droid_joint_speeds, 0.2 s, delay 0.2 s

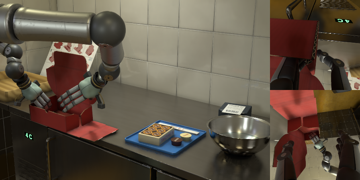R joints 94 68 -120 114 -28 25 -38, 454 -162 147, 2 76 -65, -100 4 2, 125, tips 0 -72 146, 23 72 147, 0 71 147, -23 72 147. L joints 82 38 -117 118 -46 -49 65, 502 130 34, 52 -8 -85, 4 100 -7, 4, tips 0 12 143, 23 -11 145, 0 -10 145, -23 -10 145. Torso joints 822. Base. Camera -558 -1325 632, 73 63 -28, 65 -76 0

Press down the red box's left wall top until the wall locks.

[0.09, -0.29, 0.06, 0.16, -0.19, -0.46, 0.16, 0.10, 0.000, 0.030, -0.003, 0.000, -0.029, -0.004, 0.000, -0.014, -0.004, 0.000, -0.009, -0.002, 0.00, -0.01, 0.02, -0.04, -0.05, 0.07, 0.02, 1.00, 0.000, 0.000, 0.000, 0.000, 0.000, 0.000, 0.000, 0.000, 0.000, 0.000, 0.000, 0.000, 0.000, 0.000, 0.000, 0.00]
